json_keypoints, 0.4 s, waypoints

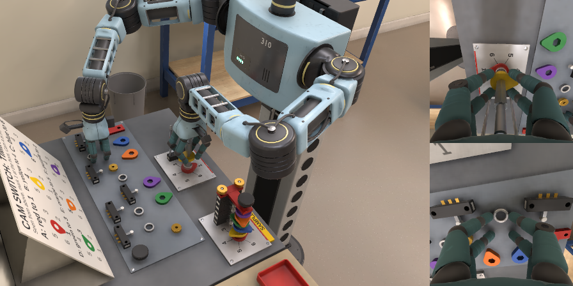R 503 -190 19, 0 0 -100, -24 -97 0, 24, tips 18 -21 131, 19 19 131, -19 21 131, -19 -19 131. L 317 -5 73, 0 0 -100, 100 -9 0, 22, tips 19 19 131, 19 -19 131, -19 -19 131, -19 18 131. Camera 853 699 887, -50 -56 -65, -79 60 9
{"right": {"points": [503.3, -189.6, 139.5, 508.4, -168.7, 19.4, 497.8, -211.3, 19.5], "thumb": [18.4, -20.7, 130.6], "index": [18.6, 19.4, 130.7], "middle": [-18.6, 20.6, 130.8], "ring": [-18.6, -19.3, 130.5]}, "left": {"points": [316.9, -5.0, 193.2, 338.0, -6.9, 73.3, 296.1, -3.3, 73.2], "thumb": [19.0, 19.1, 130.9], "index": [18.6, -19.1, 131.0], "middle": [-18.6, -18.7, 130.7], "ring": [-18.6, 18.5, 130.8]}}

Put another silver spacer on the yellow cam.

{"right": {"points": [503.6, -189.3, 138.6, 507.0, -176.3, 18.6, 500.6, -202.0, 18.6], "thumb": [18.5, -17.3, 130.9], "index": [18.6, 15.4, 130.3], "middle": [-18.6, 15.4, 130.5], "ring": [-18.6, -15.9, 130.1]}, "left": {"points": [321.5, -4.2, 250.4, 346.7, -6.5, 130.5, 296.5, -2.2, 130.4], "thumb": [19.0, 23.5, 130.9], "index": [18.6, -22.8, 130.7], "middle": [-18.6, -22.3, 130.4], "ring": [-18.6, 23.8, 130.8]}}
